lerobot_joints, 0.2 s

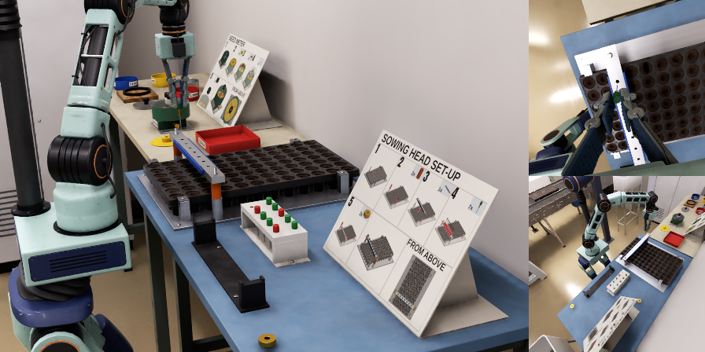R joints -52 28 1 73 -1 80 -37, 359 437 1118, 0 0 -100, 100 1 0, 13. Torso joints 349. Base. Camera -147 -1669 1656, 31 89 -34, 94 -35 -4
{"j1.pos": -52.2, "j2.pos": 27.6, "j3.pos": 1.3, "j4.pos": 72.9, "j5.pos": -0.5, "j6.pos": 79.6, "j7.pos": -37.1, "grip.pos": 9, "t1.pos": 349.4, "forward.pos": 0.0, "left.pos": 0.0, "turn_left.pos": 0.0}

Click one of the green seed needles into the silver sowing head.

{"j1.pos": -52.1, "j2.pos": 27.7, "j3.pos": 1.3, "j4.pos": 73.3, "j5.pos": -0.5, "j6.pos": 79.1, "j7.pos": -37.2, "grip.pos": 0, "t1.pos": 349.4, "forward.pos": -0.1, "left.pos": -0.1, "turn_left.pos": 0.0}
